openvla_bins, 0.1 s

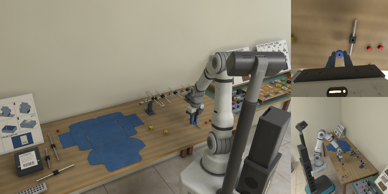R 310 159 1643, -2 87 50, 81 -28 52, 25. Base. Camera 1003, 2 -87 -49

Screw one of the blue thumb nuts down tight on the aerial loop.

117 113 130 128 125 126 32 128 128 128
